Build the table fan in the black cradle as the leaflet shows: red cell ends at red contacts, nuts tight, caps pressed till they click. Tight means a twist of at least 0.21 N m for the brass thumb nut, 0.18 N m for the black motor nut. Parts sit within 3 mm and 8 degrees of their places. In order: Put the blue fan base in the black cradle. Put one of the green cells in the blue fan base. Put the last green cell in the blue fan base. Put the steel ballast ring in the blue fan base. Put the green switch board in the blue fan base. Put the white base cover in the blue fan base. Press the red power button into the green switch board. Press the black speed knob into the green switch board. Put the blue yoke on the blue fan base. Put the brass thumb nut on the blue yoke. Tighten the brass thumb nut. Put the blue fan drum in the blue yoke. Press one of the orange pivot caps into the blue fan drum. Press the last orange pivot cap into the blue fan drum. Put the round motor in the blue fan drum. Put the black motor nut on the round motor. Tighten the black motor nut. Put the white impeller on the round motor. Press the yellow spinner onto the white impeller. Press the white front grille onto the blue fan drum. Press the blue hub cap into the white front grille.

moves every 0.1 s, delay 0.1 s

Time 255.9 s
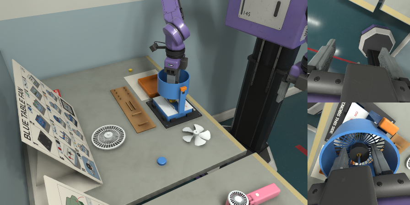C538 R518640454500600501485500401050e514555532 L606621396500600500436500577094e651506433

R500500500500439499500
R499500500500448500500
R500500500499464500500
hold
R500500500500493500500
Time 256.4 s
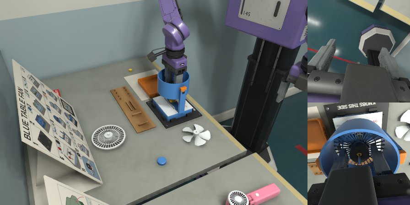C538 R518640454500600500558500418050e512560534 L606621396500600500436500577094e651506433

R500500500
hold
hold
R500500500500500500460
R500500500500500500460
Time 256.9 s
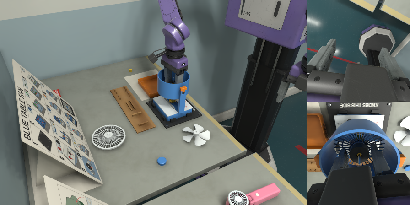C538 R518640454500600500560500420039e512560534 L606621396500600500436500577094e651506433

R500500501500500500461
hold
R500499501500506500500e499502502
R500499500500521500500
R500499500499538500500
R500499500499553501500
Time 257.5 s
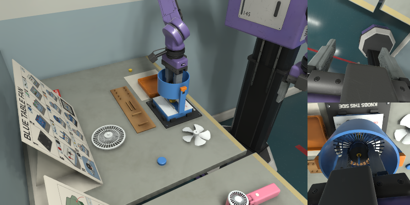C538 R518640454500600500549500413039e512560534 L606621396500600500436500577094e651506433

R500499500500561501500e505484496
R500499500500566500500
R500499500500567500500
R500499500500568500500e508482493
R500499501500568500500
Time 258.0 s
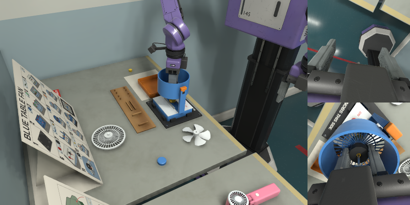C538 R518640454500600500461500408039e515552531 L606621396500600500436500577094e651506433

R500499500500568500500
R500499500500568500500e511481491
R500499500500568500500
R500499500500568500500
R500499501500568500500e515482489
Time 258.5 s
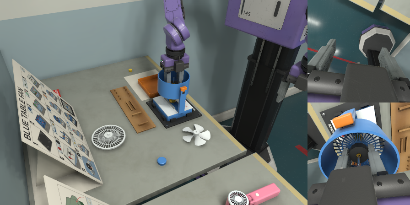C538 R518640454500600500401500483039e520544527 L606621396500600500436500577094e651506433

R500499501500568500500
R500499501500568500500
R500499500500568500500e518484487
R500500500500568500500
R499500500500568500500
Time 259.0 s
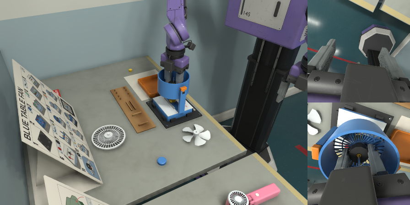C538 R518640454500600500433500574039e528537522 L606621396500600500436500577094e651506433

R499499500500568500500
R500499500500568500500e522488486
R500499500500568500500
R500499500500568500500
R499500500500568500500
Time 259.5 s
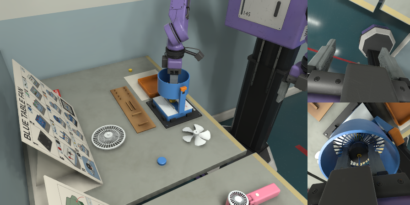C538 R518640454500600500526500596039e537532516 L606621396500600500436500577094e651506433

R499499500500565500500e522494487
R500499500500557501500
R500500500500544500500
R500499501500527500500
hold
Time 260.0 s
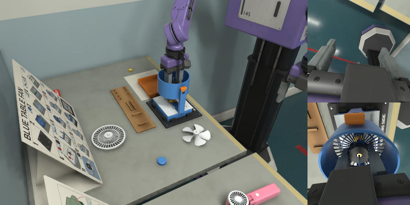C538 R518640454500600500589500545039e545530511 L606621396500600500436500577094e651506433

hold
hold
hold
hold
R500499500500500500511
hold
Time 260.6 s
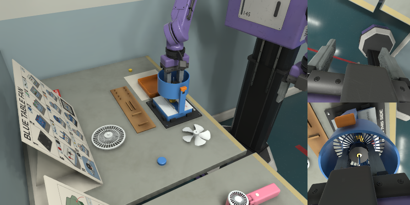C538 R518640454500600500592500539044e546530511 L606621396500600500436500577094e651506433

hold
hold
R500501500500499500500
R500501500500487500500
R500500501500471500500
R500500501500454500500e482502511
